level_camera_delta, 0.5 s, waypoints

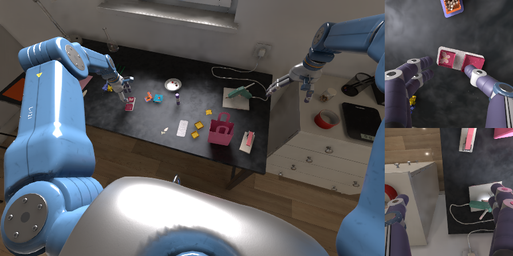R 381 497 426, 0 100 0, -96 0 28, 126, tips 0 -75 146, 12 74 147, -12 74 147. L -367 684 590, 4 99 14, 14 13 -98, 50, tips 0 34 146, 12 -33 147, -12 -32 147. Camera 1492, 0 87 49, 100 1 0

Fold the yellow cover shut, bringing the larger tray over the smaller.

R500500500500500500500 L501494461518453475501t500500500i500500500m500500500
